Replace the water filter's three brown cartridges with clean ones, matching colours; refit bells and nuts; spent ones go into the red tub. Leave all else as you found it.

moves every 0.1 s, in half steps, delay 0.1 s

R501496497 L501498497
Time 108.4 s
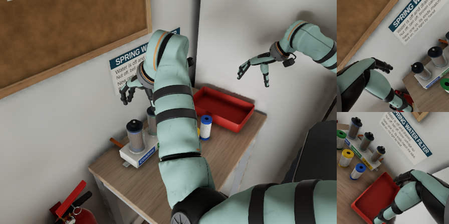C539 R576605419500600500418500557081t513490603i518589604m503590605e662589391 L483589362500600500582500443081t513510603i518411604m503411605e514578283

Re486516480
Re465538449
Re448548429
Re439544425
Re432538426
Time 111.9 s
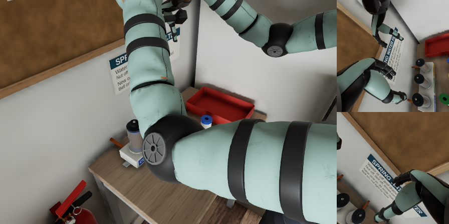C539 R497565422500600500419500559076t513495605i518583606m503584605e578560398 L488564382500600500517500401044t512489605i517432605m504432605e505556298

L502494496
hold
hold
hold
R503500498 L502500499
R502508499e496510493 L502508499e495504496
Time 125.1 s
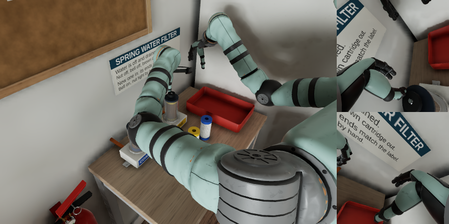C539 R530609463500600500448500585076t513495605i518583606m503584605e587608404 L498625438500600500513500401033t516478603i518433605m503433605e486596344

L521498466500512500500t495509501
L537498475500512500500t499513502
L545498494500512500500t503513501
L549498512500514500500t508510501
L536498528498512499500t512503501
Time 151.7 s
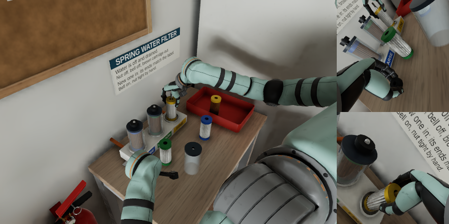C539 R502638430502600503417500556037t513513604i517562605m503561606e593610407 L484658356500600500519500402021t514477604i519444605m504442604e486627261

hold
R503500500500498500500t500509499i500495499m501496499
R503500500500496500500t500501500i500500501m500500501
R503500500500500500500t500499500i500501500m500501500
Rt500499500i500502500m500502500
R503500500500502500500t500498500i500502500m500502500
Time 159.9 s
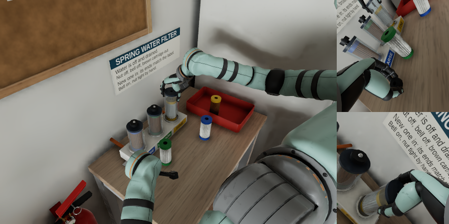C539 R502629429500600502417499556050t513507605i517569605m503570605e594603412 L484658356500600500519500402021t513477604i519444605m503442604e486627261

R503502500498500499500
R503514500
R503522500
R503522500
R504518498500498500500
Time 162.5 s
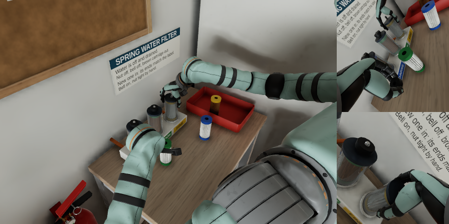C539 R502637429501600502417500556066t512499604i518577605m504578605e595606411 L486636364500600500524500403021t513477604i519444605m503442604e475620275

R504464498t500496500m500505500 L521424574500484500500e465466617
R504436501497502500500i500502500 L525434582500482500500e479464623
R509418507496504502500 L527446589500482500500e494468622
R518416519498506503500 L526460594502482501500e509472619
R535436543499514502500 L527472599502480501500e523476614
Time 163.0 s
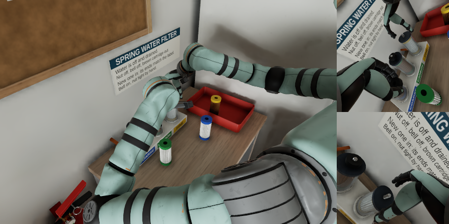C539 R504621431500600500419500558076t512495604i518583605m504583605e594600414 L492620387500600499540499408021t513477604i519444605m503442604e471611308

R552458563500522500500 L529478600502478501500e535478608
R563470576500528500500 L530484602502478501500
R566474581500530500500 L530490602503480500500
R566474581500530500500 L529490600503480500500
R564474577501528498500 L527490596502480501500
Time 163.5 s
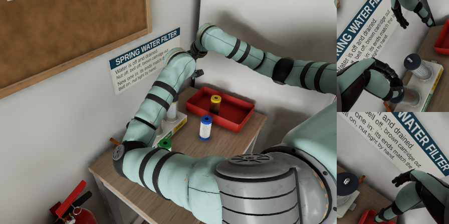C539 R520613452499600500436500577076t512495604i518583605m504583605e604596421 L500616416500600499557499418021t513477604i519444605m503442604e483603336

R555478566501524498500 L523492581503482500500
R542482550500520500500 L518494562504486501500
R523488526 L508496532
R506494505 L502498507503498500500
hold
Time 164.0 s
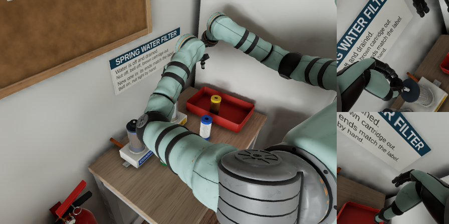C539 R530610463499600499448500585076t512495604i518583605m504583605e609593423 L504615430500600499566500425021t513477604i519444605m503442604e492597347

R498496496501500498500
hold
R501498496
hold
L501498496
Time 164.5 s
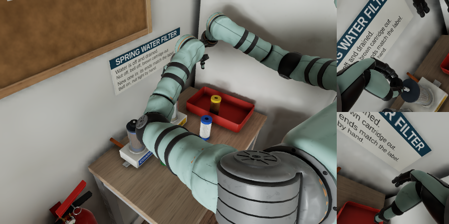C539 R530610463500600500448500585076t512495604i518583605m504583605e608593423 L504616430500600500566500425021t513477604i519444605m503442604e492597347

L499498494
hold
hold
hold
R501496498 L501510496
L502520494
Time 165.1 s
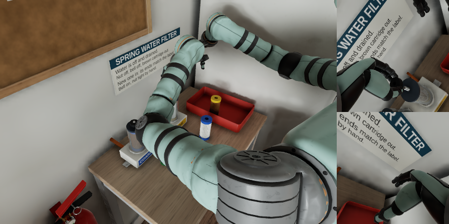C539 R529610463500600500448500585076t512495604i518583605m504583605e608593423 L504616430500600500566500425021t513477604i519444605m503442604e492598347

L502518497
L501514498
L501514496
L501514496
L500514497
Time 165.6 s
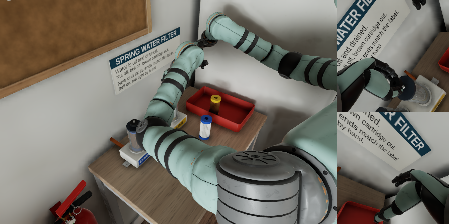C539 R529610463500600500448500585076t512495604i518583605m504583605e608593423 L504622430500600500566500425021t513477604i519444605m503442604e492601345

L501514498
L501510496
L501506496500508500500
L500502497500544500500
L500500497500584500500
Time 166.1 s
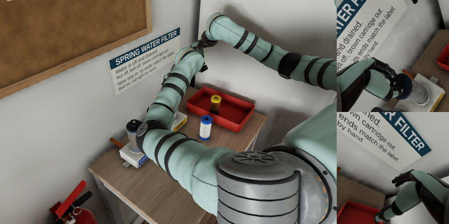C539 R530610463500600500448500585076t512495604i518583605m504583605e608593423 L504625430500600499554500416020t513476604i519445605m503442604e490602343

L500500497500602500500
L500498497501598498500
L498498499501562498500
hold
hold
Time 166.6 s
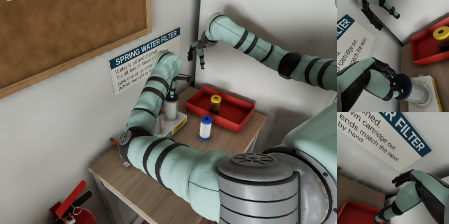C539 R529610463500600500448500585076t512495604i518583605m504583605e608593423 L504625429499600500492500400020t514477604i519445605m503443604e483600338

hold
L499498514t500483495i499511497m500505499
L495498526t500494499i500504499m500502500
L482498529500496500500t500497499i500497500m500497500
L471500531500492500500t499495499i500494501m500495501
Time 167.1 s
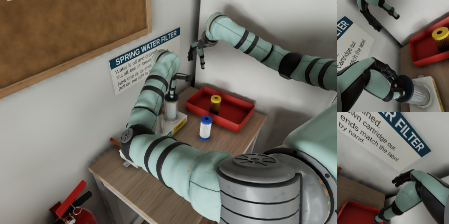C539 R530609462500600500448500585076t512495604i518583605m504583605e608593423 L503625432500600500492500400026t516486605i518449604m503446604e485599341

L476502537500490500500t497491499i500494501m500495501
L494500541502490501500t499488499i500496501m500496501
L516496532502490501500t502495499i500493500m500494500
L529492518502488501500t501504499i500491500m500491500
L535492497502488501500t500507500i500492500m500494500
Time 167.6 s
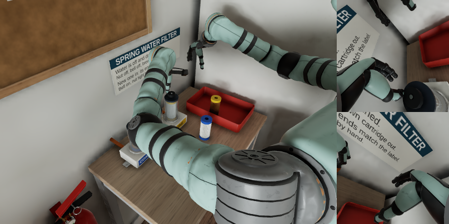C539 R529610464500600500448500585076t512495604i518583605m504583605e608593423 L501626441500600499501499400032t514483604i518439605m503438605e490595347

L532494482503490500500
L519498472503490500500t500505501
L503500464500490500500t500506501m500499501
L485500463500490500500t499507501
L470500470500490500500t496507500i499499500
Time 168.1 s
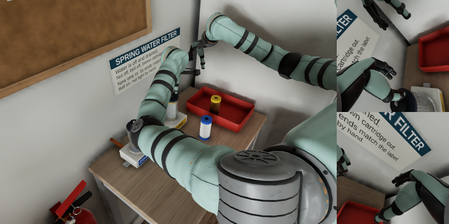C539 R530610464500600500448500585076t512495604i518583605m504583605e608593423 L506625435500600501512501401041t517486605i518433605m503432605e487599342

L458500485498490499500t494507500
L455500503497490500500t491504500
L467498520499490502500t491498500
L484498531500490500500t494493500
L504498531502490501500t498492500
